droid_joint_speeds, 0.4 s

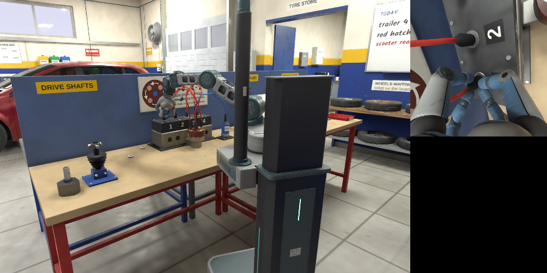R joints 6 -52 52 49 25 49 -123, 734 358 200, 50 12 -86, -73 59 -34, 19, tips 0 -26 155, 12 0 150, 0 12 149, -27 0 156. Torso joints 581. Base. Camera -920 536 500, 93 -25 -26, -27 -96 -1

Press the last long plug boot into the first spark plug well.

[0.00, -0.01, -0.07, 0.03, 0.01, 0.08, -0.01, 0.89, 0.000, 0.000, 0.000, 0.000, 0.000, 0.000, 0.000, 0.000, 0.000, 0.000, 0.000, 0.000, 0.000, 0.000, 0.000, 0.000]
